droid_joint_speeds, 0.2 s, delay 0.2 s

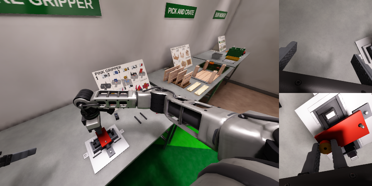R joints 67 5 -78 77 -115 94 164, 446 37 82, 0 0 -100, -100 8 0, 23. L joints -2 57 6 132 -122 79 14, 410 296 175, 55 -20 -81, -34 -94 0, 110. Torso joints 439. Base. Camera 119 -37 525, 71 -34 -61, -43 -90 0

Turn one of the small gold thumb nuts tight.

[0.02, -0.03, -0.02, -0.04, -0.01, 0.02, -0.01, 0.66, 0.01, 0.00, -0.01, -0.01, 0.00, 0.00, 0.00, 0.00, 0.000, 0.000, 0.000, 0.00]
